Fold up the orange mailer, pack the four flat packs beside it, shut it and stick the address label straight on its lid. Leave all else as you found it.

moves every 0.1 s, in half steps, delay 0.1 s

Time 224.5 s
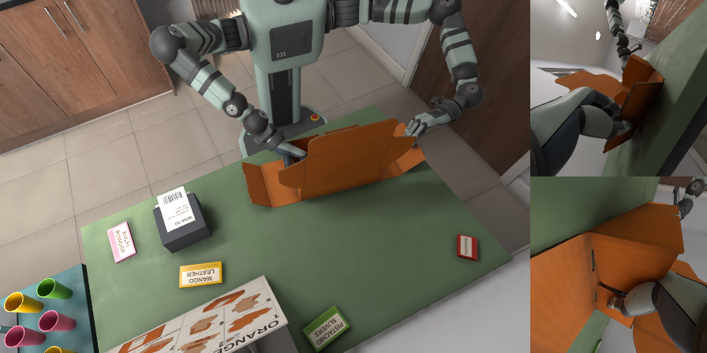C559 R508698365510563423598505517000t509532604i518542605m502542604r490541603e426626424 L589698390456577454580557519002t513467605i518452605m503454605r489452602e623655482

L487490495504500485500t500498499i500502500m500501499r500505500
L477480493507500472500t501487495i499505498m501503498r500505500
L470474492510500464500t503477489i499510495m501505497
L470474492509498463500t504471485i499514493m501508496r501505498
L472474493509498463500e470434488
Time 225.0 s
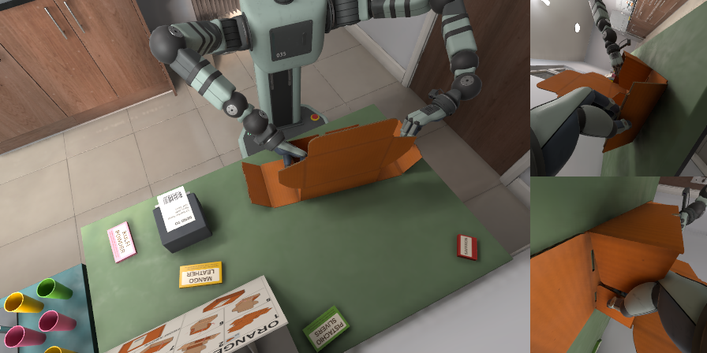C559 R508698365510563423598505517000t509532604i518542605m502542604r490541603e426626424 L585694389473587458590539522000t513466604i517455605m503455605r489456603e620644481

L472476493510500464500r502506497e465438481
L470480492510500464500e456438477
L468482493509500463500e450440475
L468482493510498464500r501505498
L467484491510498464500
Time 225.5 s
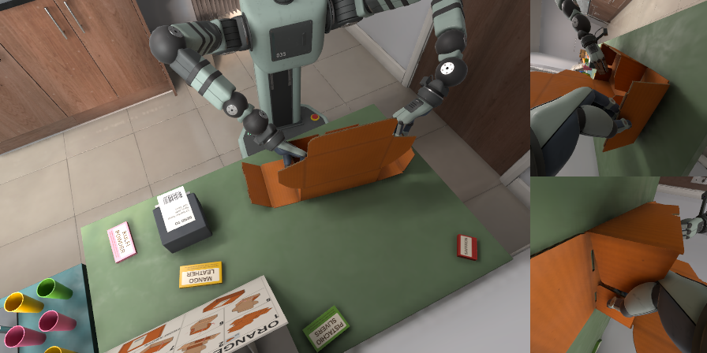C559 R508698365510563423598505517000t509532604i518542605m502542604r490541603e426626425 L579689388504594465597504523000t513466605i518456605m504456605r490456602e610627477

L465486492511500464500
L465486492510500464500
L465486492510500464500
L463486491510498464500
L455484488510498464500
